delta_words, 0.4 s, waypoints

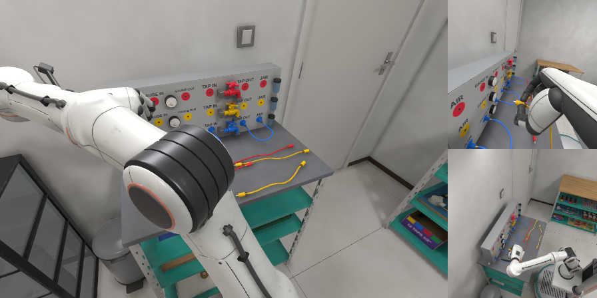R -255 341 564, 12 84 52, 93 -28 23, 0, tips 26 51 155, 26 78 157, 9 64 89, -14 61 79, -31 59 72. Base. Head -23 38. Camera 586, 0 62 78, 100 0 0

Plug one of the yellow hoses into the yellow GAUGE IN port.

R right 15 down 74 away 92 tipaway 5 ccw 1 tipright 13t502515493i503488494m500500501r500500500l501499501 B500500500
